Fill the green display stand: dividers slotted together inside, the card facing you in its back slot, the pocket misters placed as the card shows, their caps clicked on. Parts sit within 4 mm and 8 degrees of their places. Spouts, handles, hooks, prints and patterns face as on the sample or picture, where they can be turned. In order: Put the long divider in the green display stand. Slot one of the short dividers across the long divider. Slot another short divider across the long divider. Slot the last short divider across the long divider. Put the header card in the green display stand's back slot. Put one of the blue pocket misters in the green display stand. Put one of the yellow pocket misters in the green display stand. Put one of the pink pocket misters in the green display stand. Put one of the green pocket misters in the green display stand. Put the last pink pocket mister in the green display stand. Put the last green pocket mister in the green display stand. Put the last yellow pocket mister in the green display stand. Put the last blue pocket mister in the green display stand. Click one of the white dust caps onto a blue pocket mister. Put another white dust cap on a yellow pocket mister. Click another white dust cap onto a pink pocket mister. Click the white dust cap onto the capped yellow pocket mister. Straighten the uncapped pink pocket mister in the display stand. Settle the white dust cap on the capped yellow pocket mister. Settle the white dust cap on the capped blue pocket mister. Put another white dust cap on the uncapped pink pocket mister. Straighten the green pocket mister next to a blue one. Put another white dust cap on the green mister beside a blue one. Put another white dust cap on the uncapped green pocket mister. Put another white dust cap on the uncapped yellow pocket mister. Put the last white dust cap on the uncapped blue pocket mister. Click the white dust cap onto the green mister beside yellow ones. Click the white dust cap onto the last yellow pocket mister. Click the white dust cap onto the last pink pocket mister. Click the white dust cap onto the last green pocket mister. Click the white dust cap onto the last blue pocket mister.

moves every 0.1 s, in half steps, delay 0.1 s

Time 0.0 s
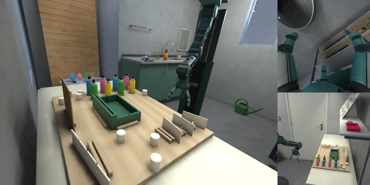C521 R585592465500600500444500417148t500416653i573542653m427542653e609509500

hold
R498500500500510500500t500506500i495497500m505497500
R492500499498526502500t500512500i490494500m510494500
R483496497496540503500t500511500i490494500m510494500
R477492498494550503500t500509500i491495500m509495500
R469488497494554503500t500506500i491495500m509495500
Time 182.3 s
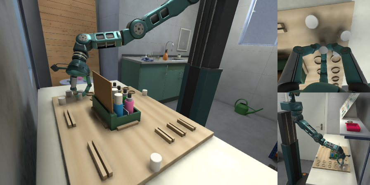C521 R434562394493600500501500600023t500479652i516509654m484509654e498486432

R508406497
R511396494
R518396489
R527398481
R539406476
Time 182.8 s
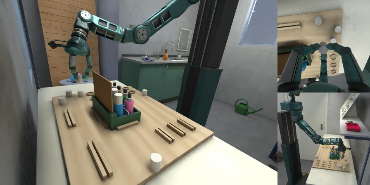C521 R438535392493600500501500600023t500479652i516509654m484509654e503491431

R555422467
R568440459
R580464453501500496500
R587484448
R590500445500500498500
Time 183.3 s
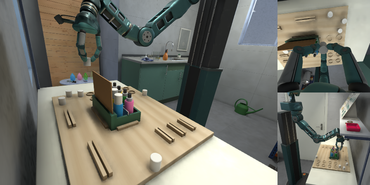C521 R453519383493600500501500600023t500479652i516509654m484509654e508494426

R590506445
R590510445
R588512445
R589518447500500498500
R587528450
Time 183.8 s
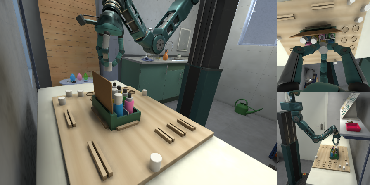C521 R478520368494600500501500600023t500479652i516509654m484509654e522502419

R578544453
R565558461
R539558478
R517546491
R504526497
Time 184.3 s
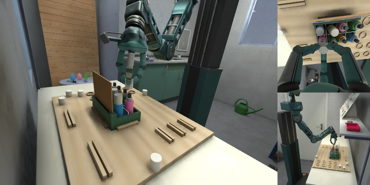C521 R496532357495600500501500600023t500479652i516509654m484509654e535508419

hold
hold
R500500500
R500502500t500502500i497498498m504498498
R500508502504500499500t500503500i495497496m506497496
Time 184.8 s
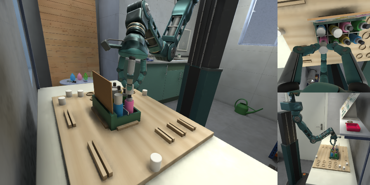C521 R497536356495600500501500600023t500479652i516509654m484509654e536509420

R501516504506500501500t500505500i494496495m508495495
R500522502t500507499i491495494m510494494
R500526500t500508498i488493494m513492493
R500524500t500509496i486492494m515491492
R500524502
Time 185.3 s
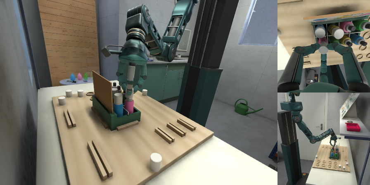C521 R497540357494600503501497600023t500479654i517510652m484509653e537510420

R500526500
R500528500
R500532502t500501498i496498499m503498500
R500532502t500502498i494496499m504498501
R500516500t500504497i491495498m505497501
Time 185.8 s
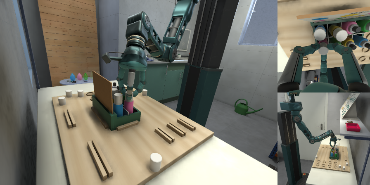C521 R497545357494600502501498600023t500478653i517510653m485509652e538510421

R498492498t500507497i488493497m508496500
R500478500t500509497i487492495m510495497
R500472500t500511498i485491493m511493495
R505480503500500500500
R507492505
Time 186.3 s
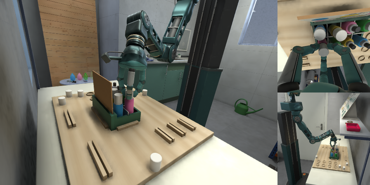C521 R497543357494600503501497600023t500478653i516509655m484509655e538510421

R507500503t500503498i496498496m501499497
Rt500504497i497498497m499500498
Rt500506495i497498496m498501497
Rt500508494i494496495m502499496
Rt500509495i490494494m505497496
